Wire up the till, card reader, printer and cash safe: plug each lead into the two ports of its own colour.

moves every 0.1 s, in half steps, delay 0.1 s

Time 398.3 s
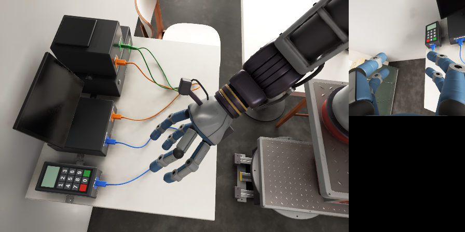C566 R501610280427551455494561579078t518453647i518547647m482547647r482453647e591495312

done
